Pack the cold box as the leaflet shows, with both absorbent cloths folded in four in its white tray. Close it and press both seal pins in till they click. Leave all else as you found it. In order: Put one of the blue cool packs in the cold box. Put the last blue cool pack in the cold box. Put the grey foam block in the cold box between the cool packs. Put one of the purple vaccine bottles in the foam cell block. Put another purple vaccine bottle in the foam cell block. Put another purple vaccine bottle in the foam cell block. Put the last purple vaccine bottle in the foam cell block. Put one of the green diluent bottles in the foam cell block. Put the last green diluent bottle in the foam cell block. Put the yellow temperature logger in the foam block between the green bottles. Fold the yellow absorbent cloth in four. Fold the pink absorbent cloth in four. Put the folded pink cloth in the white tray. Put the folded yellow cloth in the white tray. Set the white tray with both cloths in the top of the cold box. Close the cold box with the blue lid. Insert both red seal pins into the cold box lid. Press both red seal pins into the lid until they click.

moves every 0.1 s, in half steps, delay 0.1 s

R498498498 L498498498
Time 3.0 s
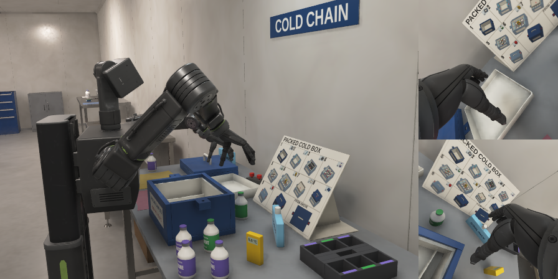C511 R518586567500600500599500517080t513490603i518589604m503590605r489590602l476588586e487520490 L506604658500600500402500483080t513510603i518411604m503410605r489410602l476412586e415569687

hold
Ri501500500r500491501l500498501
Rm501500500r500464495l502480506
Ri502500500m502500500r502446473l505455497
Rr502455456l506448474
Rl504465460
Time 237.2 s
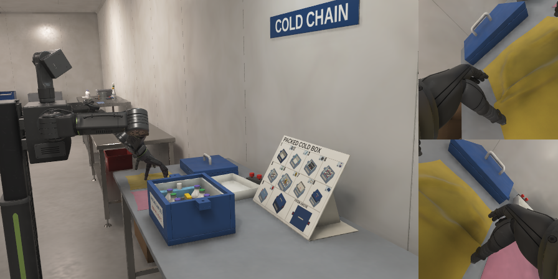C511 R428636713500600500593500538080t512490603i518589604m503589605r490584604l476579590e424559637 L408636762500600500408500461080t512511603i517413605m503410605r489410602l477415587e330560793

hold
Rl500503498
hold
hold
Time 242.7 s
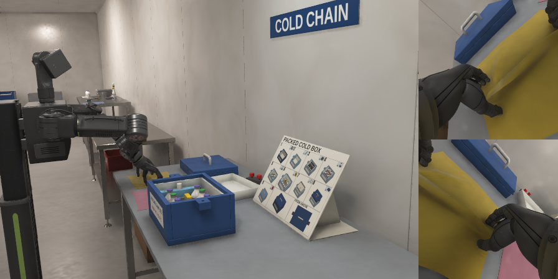C511 R423644714500600500594500533039t513516604i518568605m504568605r490567602l477568592e422565642 L408644758500600500406500467059t512497605i517425605m503425605r489426602l478426592e333564792

Rt500489500i500505500m500505500r500507500l500504500 Lt501485499i500507500m500506500
Rt500490500i500505500m500505500l500504500 Lt501488499i500506500m500506500r500504500l500503500
Rt500492500i500504500m500504501 Lt500494499i500506499m500506500r500506500l500506500
Lt500498500i500505500m500506500r500508500l500508500
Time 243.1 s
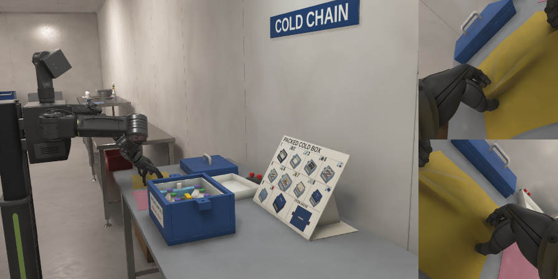C511 R423644714500600500594500533054t513506604i518573605m504573605r490574602l477574592e422565642 L408644758500600500406500467037t513482604i517432605m503431605r489432602l477431592e333564792

Rt500497500 Lt500501500i500504500m500505500r500507500l500507500
Rt500501500m499500500r500496500l500496500 Li500501500m500503500r500504500l500503500
Rt500509500i500497500m500498500r500495500l500495500 Lt500506500i500498500m500498500r500497500l500497501
Rt500515500i500493500m500497500r500495500 Lt499509501i500494501m500494501r500491500l501493501
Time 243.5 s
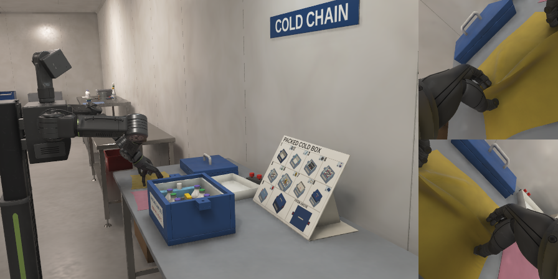C511 R423644714501600500594499533058t513503604i518575606m503573605r490572602l477572592e422565642 L408644758500600500406500467033t513482604i517436605m503437605r489440602l477438592e333564792

Rt501517499i500492500m500496500 Lt499510501i500493501m500492501r500489500l501490500
Rt501515499i500492500m500494500r500496500l500498500 Lt500509500i500493500m500493500
Rt501509499i500493500m500494500r500494500l500495500 Lt500504500i500495499m500494500l500496499
Rt500503500m500494500r500492500l500492500 Lr500499500
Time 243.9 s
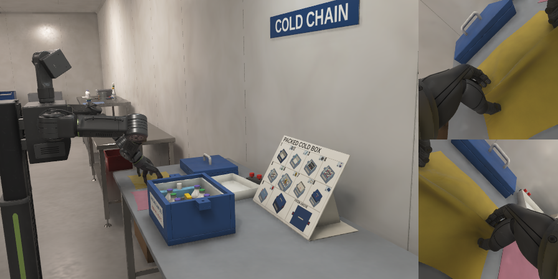C511 R423644714500600500594500533035t513520604i517567606m503568605r490567602l476569592e422565642 L408644758500600500406500467050t512492605i517430606m503430605r489429602l477428592e333564792

Ri500495499m500495500r500492500l500492500 Li501498500
Rt499498500i500497499r500496500l500496500 Lt500496500i500501500m500500501r500505500l500504500
Rt499494500i500501500m500501500r500502500l500502500 Lt500490499i500505500m500502500l500505500
Rt499490500i500505500m500505500r500508500l501507500 Lt501485499i500509500m500504500r500505500
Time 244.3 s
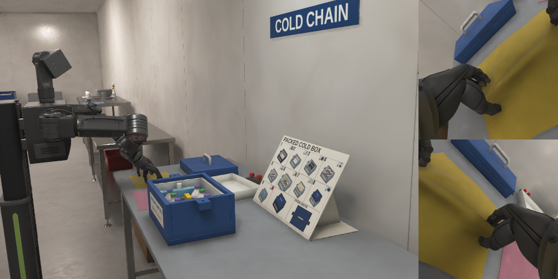C511 R423644714500600500594499533028t513521604i517562605m503563605r490559602l476561592e422565642 L408644758500600500406500467051t513492605i518428605m503428605r489431602l477430592e333564792

Rt500489501i500506501m500506501r500509500l501507500 Lt501484498i500509500m500505500r500503500l500502500
Rt500491501i500506501m500506501l501506500 Lt501490499i500507500m500506500r500504500l500504500
Rt500493501i500505501m500505501l500504500 Lt500496499m500505500r500506500l500505500
Rt500495500i500504500 Lt500501500i500503499m500504500r500506500l500506500
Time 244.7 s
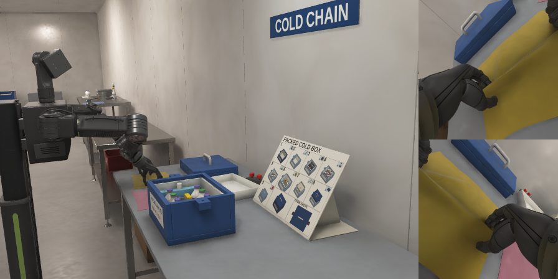C511 R423644714500600500594499533044t513511605i517568606m503568605r490568602l477569592e422565642 L408644758500600500406500467028t514476603i518437605m503434605r489436602l477434592e333564792

Rm500503500 Lt499502501i500502500m500503500r500505500l500505500
Rt500504500i500500499m500499500r500495500l500495500 Lt499503501l500502500
Rt500511499i500496499m500497499 Lt499506501i500498501m500499501r500498500l500498500
Rt501517498i500493499m500496499 Lt500509501i500496501m500497501r500493500l500493500
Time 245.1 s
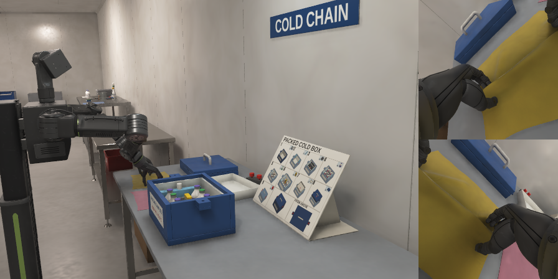C511 R423644714500600500594499533048t513508605i517570605m503569605r490567602l477568592e422565642 L408644758500600500406500467027t513478604i518439605m503437604r489441602l477439592e333564792

Rt501517498i500493500m500496500 Lt500509501i500495501r500492500l500493500
R500502498t501513498i500493500m500495500r500497500l500497500 Lt500508500i500495500m500497500l500495500
Rt500505499m500495500r500495500l500495500 Lt500506500i500495500m500497500
Rt500499500r500494500l500494500 Lt500503500
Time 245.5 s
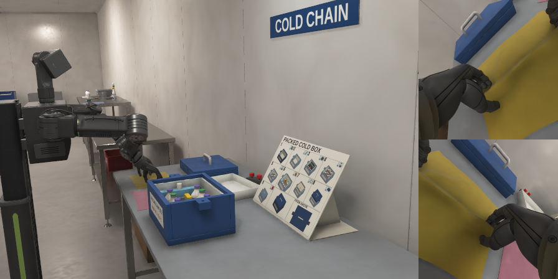C511 R423645714500600500594500533024t513526603i517562605m503564605r490563602l477565592e422565642 L408644758500600500406500467039t513487604i517435605m503435605r489434602l477432592e333564792

Rt500497501m500497500r500495500l500495500 Lt500500501i500496500m500498501
Rt500497501 Lt500496500i500501500m500500501r500505500l500505500
Rt499495501i500501500m500501500r500502500l500502500 Lt501490499i500505500m500502500r500506500l500506500
Rt499492502i500503501m500503501r500506500l500506500 Lt501484497i500509499m500503499
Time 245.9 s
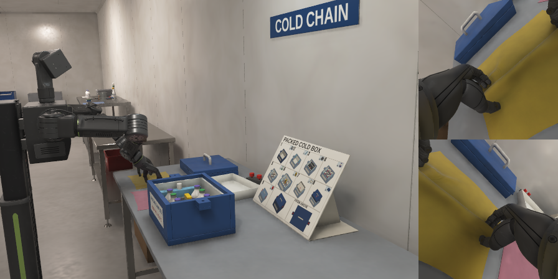C511 R423645714500600500594499533024t513524603i517561605m504560604r490557602l477559592e422565642 L408644758500600500406500467041t513488605i517433605m503434605r489435602l477434592e333564792

Rt499491501m500504501r500507500l500507500 Lt501484497i500509499m500504499r500503500l500503500
Rt500492501i500503501 Lt500490498i500507499m500505500r500504500l500503500
Rt500493500i500503500m500503500 Lt500498500i500503500r500504500l500504500
Rt500495500 Lt499503501r500505500l500504500
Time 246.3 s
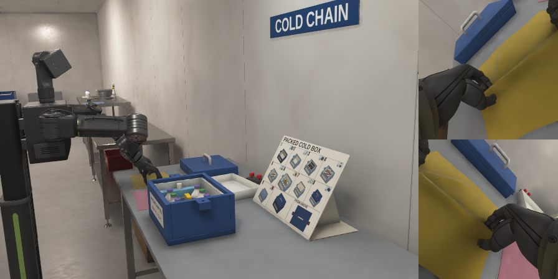C511 R423644714500600500594500533034t512516604i517562605m503563605r490564602l477566592e422565642 L408645758500600500406500467018t514472602i517443604m503439604r489441602l477439592e333564792

Rt500496500 Lm500502500r500504500l500504500
Rt500503500i500499500m500500501r500495500l500495500 Lt500504501r500502500l500502500
Rt501510499i500495500m500498500r500494500l500494500 Lt500505501i500498500m500500501r500498500l500498500
Rt501516498i500492499m500496500 Lt500507502i500496501m500498501r500494500l500494500
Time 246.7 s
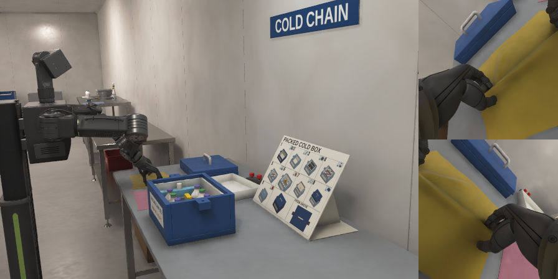C511 R423644714500600500594500533037t512514604i517563605m503564605r490562602l477564592e422565642 L408644758500600500406500467021t513475603i517443605m503441604r489445602l476443592e333564792

Rt501516497i500492499m500496499 Lt500507501r500493500l500493500
Ri500493499m500496500r500497500l500497500 Lt500507501i500496501m500497501
Rt500503500i500496500m500497500r500496500l500496500 Li500496500
Rt500498501i500498500r500496500l500496500 Lt499504500
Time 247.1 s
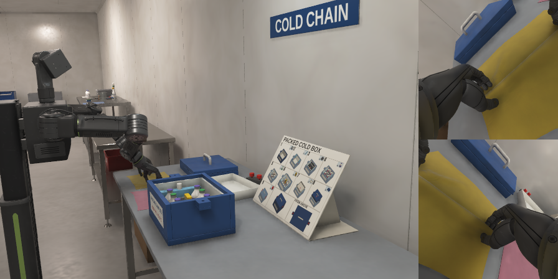C511 R423645714500600500594499533015t513530602i517556604m503560605r490557602l477559592e422565642 L408644758500600500406500467030t513482604i517440605m503439605r489438602l476436592e333564792

Rt500497501r500496500l500496500 Lt499503500m500498500
Rt500497501i500501500r500498500l500498500 Lt500496500i500501500m500500501r500506500l501506500
Rt499495501i500502500r500502500l500502500 Lt501489499i500505500m500502500r500507500
Rt499493502i500504501m500501501r500505500l500505500 Lt501483497i500508499m500504500
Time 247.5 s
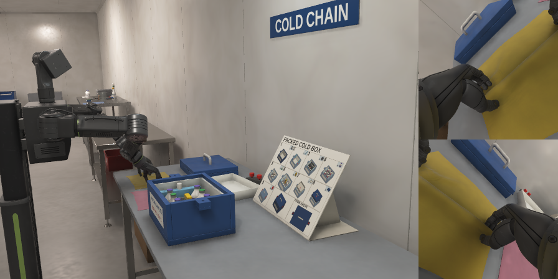C511 R423645714500600500594500533017t513527603i517555604m504558604r490553602l476555592e422565642 L408644758500600500406500467031t513483604i517438605m503439605r489440602l477439592e333564792

Rt499493501r500506500l500506500 Lt501485496i500508498m500504499l500503500
Rt500497501i500501501m500499501r500502500l500502500 Lt501489497i500507499m500504499r500503500l500503500
Rt500498500m500498500 Lt500494498i500505499m500503499l500503500
Rr500496500l501496500 Lm500503500r500503500l500503500
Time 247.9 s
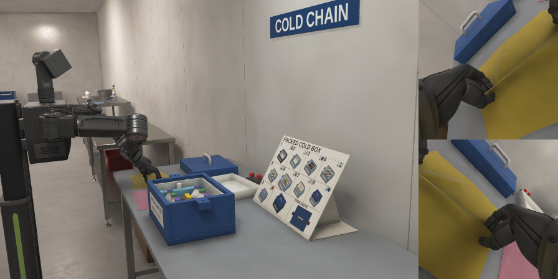C511 R423644714500600500594500533023t513522604i517557605m503558605r490558602l476560592e422565642 L408645758500600500406500467008t514466601i517447604m503444604r489445602l477443592e333564792

Rt500506499i500497500r500494500l501494500 Lt500497499i500503499m500503500r500503500l500503500
Rt501512497i500495498m500498499
Rt501516496i500493498m500497499 Lt500497500i500504500m500502500l500502500
Ri500494498l500498500 Lm500502500r500501500
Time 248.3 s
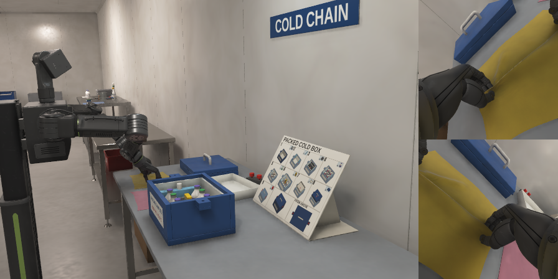C511 R423645714500600500594500533013t513529603i517554604m504556605r490553602l477555592e422565642 L408645758500600500406500467004t514464600i518448604m503446604r489449602l477447592e333564792

Rr500499500 Lm500502500r500502500l500502500
Ri500496499m500498500r500498500l500498500 Lt500501500l500502500
Rt500502500i500497500 Lt499503502i500502500r500503500l500503500
Rt500500501i500499500 Lt499504502i500501500m500500501
Rt500498501r500499500l500499500 Lt499505502i500499500
Rt499497501r500498500l500498500 Li500499500r500501500l500501500
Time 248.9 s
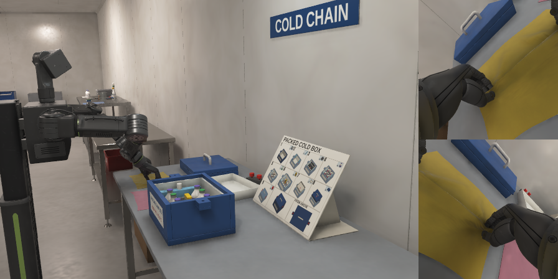C511 R423645714500600500594500533004t514535602i517550604m504553604r490550602l477552592e422565642 L408644758500600500406500467004t514466602i518450605m503448604r489452603l477450592e333564792

Rt499497501i500500501m500500501
Rt499496501i500501501 Lt499504501
Ri500502501
Rr500499500
Rt500498501 Lt500504501i500499500
hold
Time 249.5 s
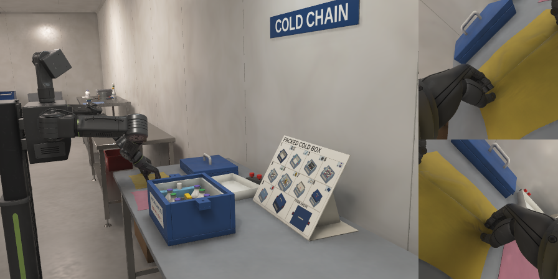C511 R423645714500600500594500533009t513530604i517551605m504553605r490548602l477550592e422565642 L408644758500600500406500467007t513468603i518449604m503448605r489453603l477451592e333564792

Rt500503500i500499500m500499500 Lt500500501i500501500m500501500
Rt501507498i500497499m500498500 Lt500495499i500504500m500502500
Rt501509497i500496499l500499500 Lt500493498i500505499m500502499
Rt501508497i500496499m500498499r500499500 Lt501493498i500505499m500502499r500501500l500501500
Lm500502499r500502500
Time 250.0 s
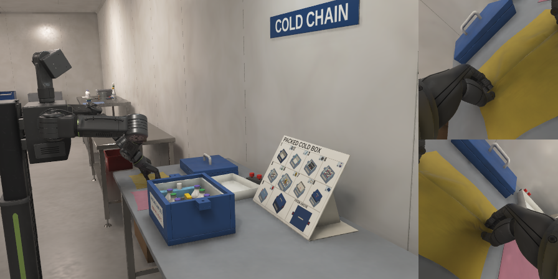C511 R423645714500600500594500533004t513533603i517550604m504552604r490548602l477550592e422565642 L408644758500600500406500467001t513465602i518452604m503450604r489453603l477451592e333564792

hold
Lt500495498l500501500
Rm500498500 Li500504499m500501500
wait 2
R498496498 L498496498m500501500l500501500
R498492498l500499500 L498490498r500501500
R498482498i500496499 L500482498e500486502
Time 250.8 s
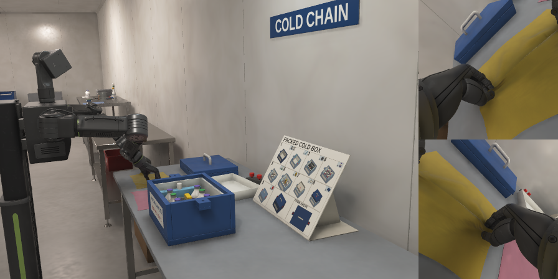C511 R423644714500600500594500533003t514534602i517549604m504551604r490547602l477549592e422565642 L408644758500600500406500467000t513464602i518452605m503452604r489454603l476453592e333564792

R498474498 L498474498m500501500e500480502
R498470498 L498470498e498482502
R498468498 L498468498
R500468498 L500468498
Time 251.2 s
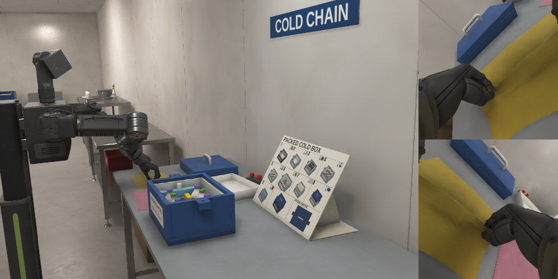C511 R423641714500600500594500533003t514534602i518549604m504551605r490547602l477548592e423563641 L408640758500600500406500467000t513464602i518452605m503452604r489455603l476454592e333561792

R500468498 L498468498
R500468498 L498468498
R498470498 L498468498
R498474498e502480498 L498474498
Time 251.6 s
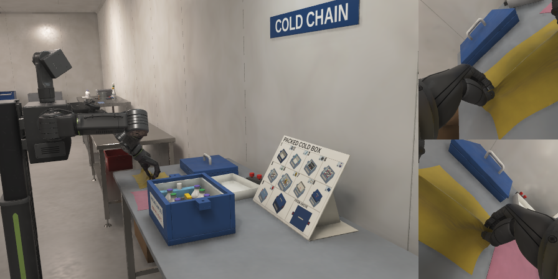C511 R423636714500600500594500533003t514534602i518549604m504551605r490547602l477548592e423560640 L408635758500600500406500467000t513464602i518452605m503453604r489455603l476454592e331559792

R498480498 L500480498
R498488498 L500486498
R498494498
hold
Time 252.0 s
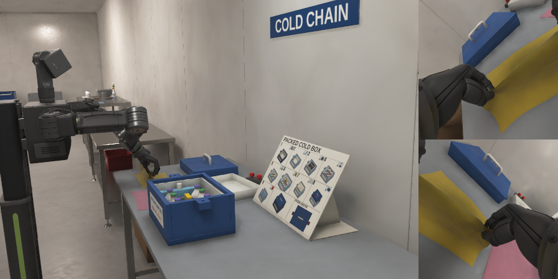C511 R423633714500600500594500533003t514534602i518549604m504551605r490547602l477548592e423557640 L408632758500600500406500467000t513464602i518452605m503453604r489455603l476454592e330558793

hold
R498492498 L498492498
R498484498 L496484497
R499472496 L496472497
R499462496e498462500 L496462497
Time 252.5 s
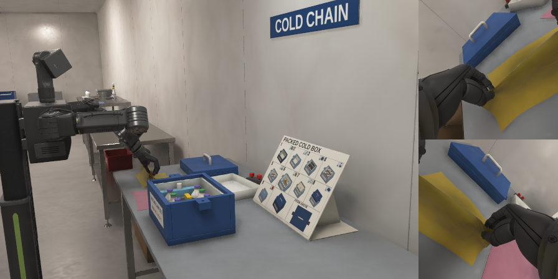C511 R423632714500600500594500533003t514534602i518549604m504551605r490547602l477548592e423556640 L408631758500600500406500467000t513464602i518452605m503453604r489455603l476454592e330557793

R497456495e495448503 L496456497
R497454495e493444505 L494454497
R497452495e496458497 L494452497e488480500
R499452496e497464493 L494452497e492476499
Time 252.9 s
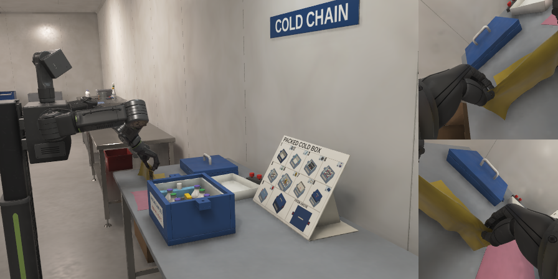C511 R423625714500600500594500533003t514534602i518549604m504551605r490547602l477548592e423549640 L407625758500600500406500467000t513464602i518452605m503453604r489455603l476454592e327555793

R497452495e495458493 L496452497
R497456495e490450500 L496456497
R496462497e489456502 L496462497
R498470498 L496470497
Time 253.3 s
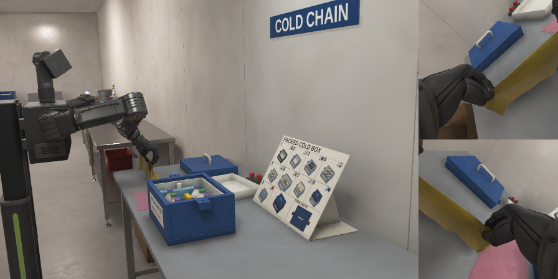C511 R423617713500600500594500533003t514534602i518549604m504551604r490547602l477548592e422542639 L407617758500600500406500467000t513464602i518452605m503453604r489455603l476454592e325551793

R498480498
L498490498
hold
hold
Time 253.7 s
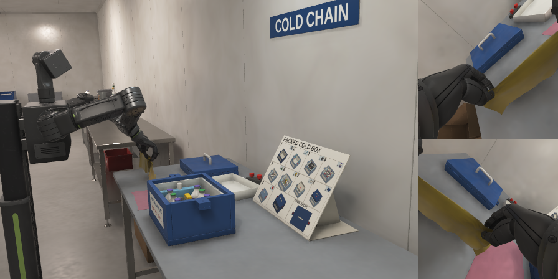C511 R423614713500600500594500533003t514534602i518549604m504551604r490547602l477548592e421538639 L406614758500600500406500467000t513464602i518452605m503453604r489455603l476454592e324550793

hold
hold
hold
hold
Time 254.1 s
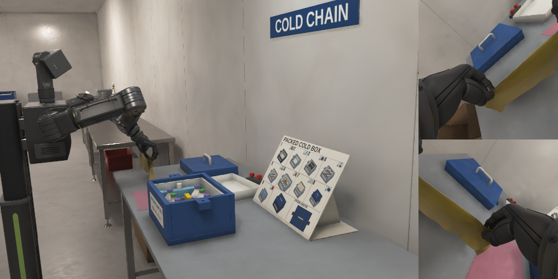C511 R423614713500600500594500533003t514534602i518549604m504551604r490547602l477548592e421538639 L406613758500600500406500467000t513464602i518452605m503453604r489455603l476454592e324550794

hold
hold
hold
hold
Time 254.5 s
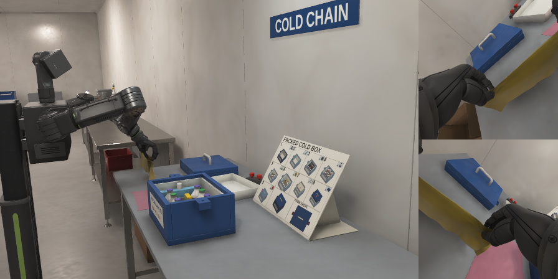C511 R423614713500600500594500533003t514534602i518549604m504551604r490547602l477548592e421538639 L406613758500600500406500467000t513464602i518452605m503453604r489455603l476454592e324550794

hold
hold
hold
R504502499 L504502501
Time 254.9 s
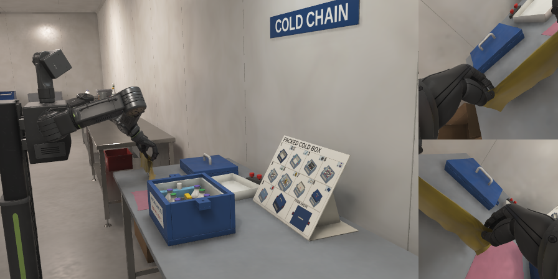C511 R423614713500600500594500533003t514534602i518549604m504551604r490547602l477548592e421538639 L406614758500600500406500467000t513464602i518452605m503453604r489455603l476454592e324550794

R510508500 L510508502
R520514504 L519514506
R527520507500498500500 L525518507
R531522510 L529522509
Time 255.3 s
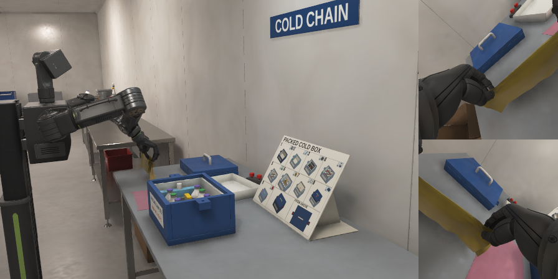C511 R424615714500600500594500533003t514534602i518549604m504551604r490547602l477548592e421539639 L408615759500600500406500467000t513464602i518452605m503453604r489455603l476454592e326551793

R533524510 L531524510500498500500
R531524510500500502500 L531524510
R531526508499500504500 L531524510500498502500
R533526508499500506500e500516510 L531524510499500504500
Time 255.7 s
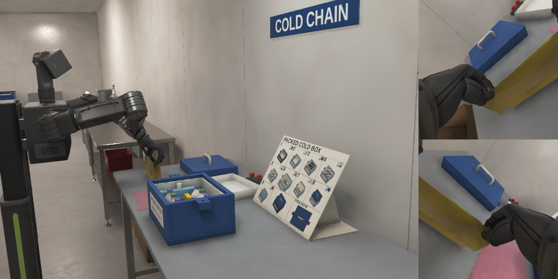C511 R430619716499600499594501534003t514534602i518549604m504551604r490547602l477548592e422544640 L414619761499600499406499466000t513464602i518452605m503453604r489455603l476454592e331552792

R533526508499500506500e500518510 L531526508499500506500
R533524510499500506500 L531526510499500508500
R531524510499500506500 L531526510499500508500
R531524510499500506500e503536505 L531524510499500506500
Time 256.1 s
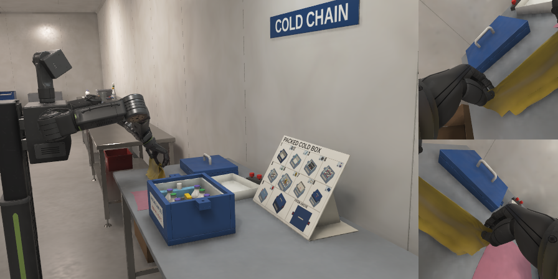C511 R435624718496600498594504534003t514534602i518549604m504551604r490547602l477548592e422546642 L418623763496600499406496466000t513464602i518452605m503453604r489455603l476454592e336553791

R531526510499500506500e504546501 L531524510499500506500
R533526508499500506500e503548505 L531526510497500506500e537502485
R531528508499500506500t500506498 L531526510497500506500e540504483
R531528508499500508500 L533526510499500506500
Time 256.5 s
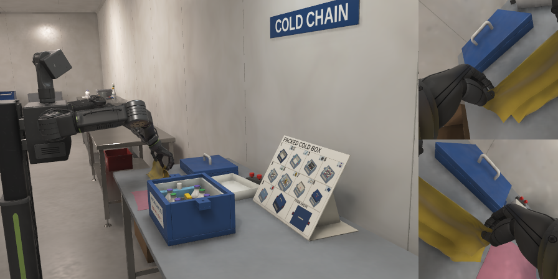C511 R440628720492600497594509534003t514534602i518549604m504551604r490547602l477548592e422552642 L424628765492600497406491466000t513464602i518452605m503453604r489455603l476454592e342554789

R529528508497500507500r500499500 L531526510499500508500
R531526510497500507500 L531528510499500508500
R531526510499500506500m500498500 L529526509497500507500
R529526508499500506500 L529526508499500506500
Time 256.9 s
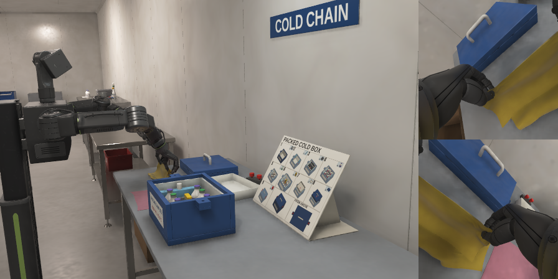C511 R445633722487599495593514533002t514535602i518549605m504551604r490546602l477548592e422557645 L429633767487599496407486467000t513464602i518452605m503453604r489455603l476454592e348555786

R527526507499500506500 L527524507499500506500
R525524507i500496499m500498499l500499500 L525524507499500504500
R523524506499500504500 L523524506499500504500
R523524506499500504500 L523522506499500504500
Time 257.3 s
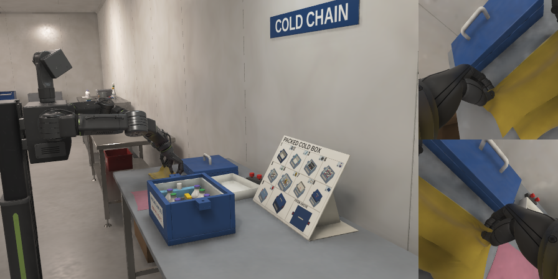C511 R450637723483598494593518533002t514535603i518549605m503550605r490546602l477548592e420562648 L434637768483598494407482467000t513464602i518452605m503453604r489455603l476454592e353558783

R521522506499500504500 L521522506
R518520503 L519518506500500502500
R514514503500500502500 L513514505500500502500
hold
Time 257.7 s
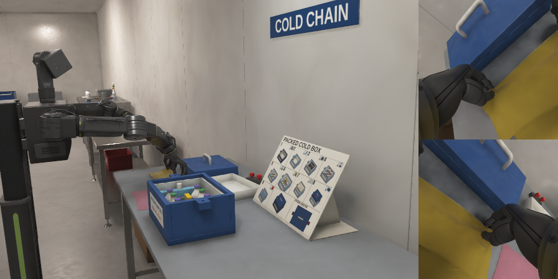C511 R454641725481598493592521533002t514534603i518549605m503550605r490546602l477547592e418567652 L438641770481598493408480467000t513464602i518452605m503453604r489455603l476454592e357561780

L502502498
hold
R498500498
hold
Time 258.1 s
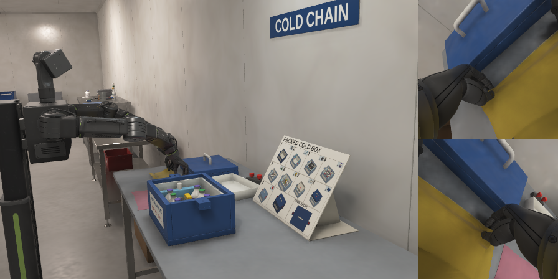C511 R455643725480598493592521533002t514534603i518549605m503550604r490546602l477547592e418568653 L439643770480598493408479467000t513464602i518452605m503453604r489455603l476454592e359562779

hold
hold
R495486495500500498500 L494488497500500498500
R489474494503500496500 L489474496501500496500
R481456490503500493500 L481456492503500493500
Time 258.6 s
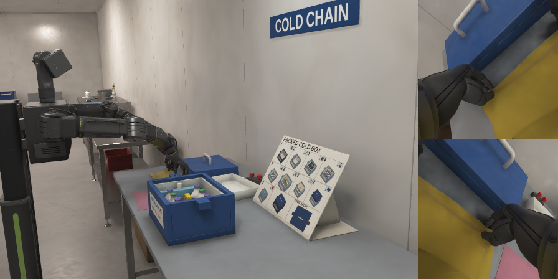C511 R455643725480598493592521533002t514534603i518549605m503550604r490546602l477547592e418568653 L439642770481598493408479467000t513464602i518452605m503453604r489455603l476454592e358562779

R476444487504500491500e517452475 L476442489504500491500e473464523
R474436487504500489500e515444472 L472436489504500489500e467460522
R472432487504500489500 L472434489504500489500
R468434484504500489500 L468434486504500489500
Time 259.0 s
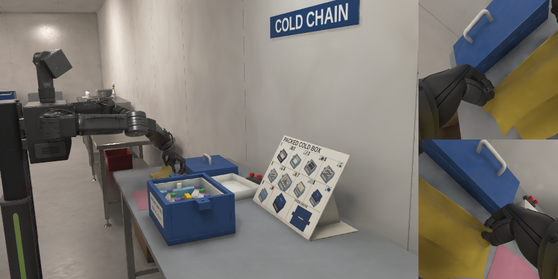C511 R452635724486599495593515534002t514534603i518549605m503550604r490546602l477547592e420561648 L436634769486599495407485467000t513464602i518452605m503453604r489455603l476454592e353556783

R465436483504500491500 L464438485504500491500
R459440482503500493500 L458440484503500493500
R457442482501500492500 L454442483503500493500
R453444481501500492500e501456482 L453444481501500492500
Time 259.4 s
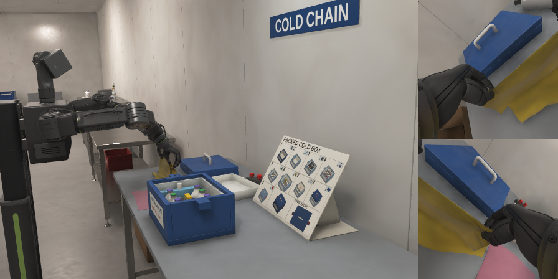C511 R447624722492600498594508534002t514534603i518549605m503550604r490546602l477547592e422552643 L430624767492600498406492466000t513464602i518452605m503453604r489455603l476454592e346551787

R453444479501500494500e499454482 L453444481501500492500
R453444479501500494500 L455444481501500494500
R453446479503500494500 L453446481503500494500
R453450479503500494500 L453448481503500494500
